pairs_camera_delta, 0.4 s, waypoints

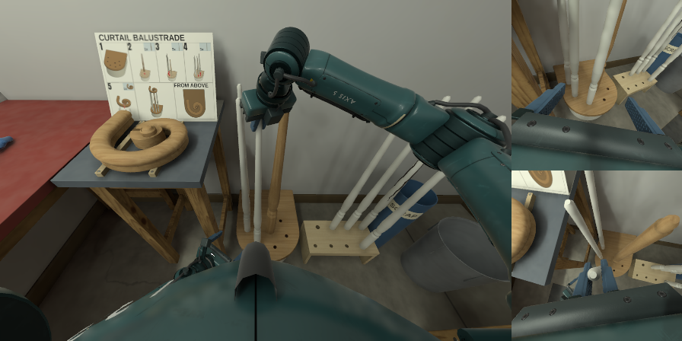R 7 -121 480, -20 28 94, 91 -30 29, 16. L -93 275 678, 50 -19 85, 82 42 -39, 110. Base. Head 0 46. Camera 1037, 0 -70 -72

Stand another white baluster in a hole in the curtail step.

R: position x=+0 y=+6 z=+7 rotation rx=-0.1 ry=+0.0 rz=+0.0 grip=-16 | L: position x=+0 y=+0 z=+0 | base forward=+0 left=+0 turn_left=+0.0
